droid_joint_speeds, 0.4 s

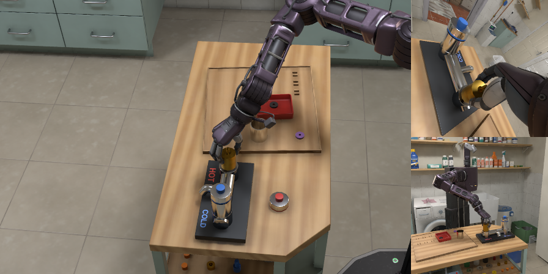R joints 90 67 -118 106 48 -37 57, 501 -287 106, -1 0 -100, 99 12 -1, 34, tips 11 16 104, 20 61 105, 6 62 105, -8 35 48, -18 35 43. Torso joints 760. Base. Camera 885 755 1319, -21 -67 -72, -93 35 -6

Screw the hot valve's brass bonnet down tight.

[-0.25, -0.12, 0.31, 0.14, -0.34, -0.77, 0.98, 0.77, 0.000, 0.000, 0.000, 0.000, 0.000, 0.000, 0.000, 0.000, 0.000, 0.000, 0.000, 0.000, 0.000, 0.000, 0.000, -0.001, 0.000, 0.000, 0.000]
